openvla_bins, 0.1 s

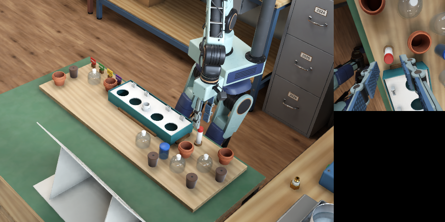R 127 31 1709, -10 77 63, -70 40 -60, 44. Base. Camera 1230, 9 -77 -63

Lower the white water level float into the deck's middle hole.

128 128 128 128 128 128 82 128 128 128
